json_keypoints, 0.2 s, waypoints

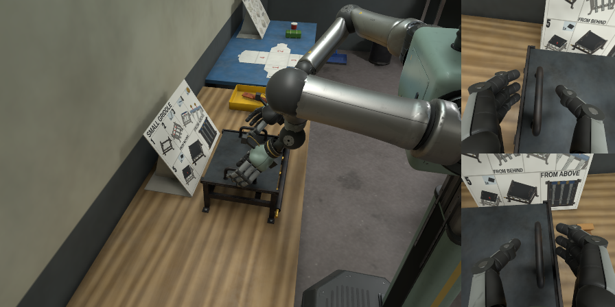R 572 -271 176, 69 -1 -72, 1 -100 3, 59, tips 0 -39 145, 23 38 147, 0 38 147, -23 38 147. L 570 -21 171, 70 -1 -72, 1 -100 2, 60, tips 0 39 145, 23 -38 147, 0 -38 146, -23 -38 147. Base. Camera 388 836 933, 18 -76 -62, -97 -23 -1
{"right": {"points": [489.3, -269.4, 262.5, 571.7, -231.4, 174.5, 572.6, -310.7, 176.9], "thumb": [0.0, -39.4, 145.0], "index": [23.0, 37.8, 146.8], "middle": [0.0, 37.6, 146.7], "ring": [-23.0, 37.6, 146.7]}, "left": {"points": [486.4, -20.2, 256.6, 570.6, -60.7, 171.4, 569.5, 18.8, 169.7], "thumb": [0.0, 39.4, 145.0], "index": [23.0, -38.2, 146.8], "middle": [0.0, -37.9, 146.3], "ring": [-23.0, -38.3, 146.9]}, "base": [0.0, 0.0, 0.000]}

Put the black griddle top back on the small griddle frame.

{"right": {"points": [477.4, -270.8, 288.1, 559.9, -232.6, 200.2, 560.8, -312.4, 202.7], "index": [23.0, 38.2, 146.8], "middle": [0.0, 37.7, 146.7], "ring": [-23.0, 38.0, 146.7]}, "left": {"points": [473.7, -19.7, 282.5, 558.0, -60.4, 197.4, 556.9, 19.7, 195.7], "thumb": [0.0, 39.4, 144.8], "index": [23.0, -37.8, 146.8], "middle": [0.0, -38.0, 146.2], "ring": [-23.0, -38.6, 146.8]}}
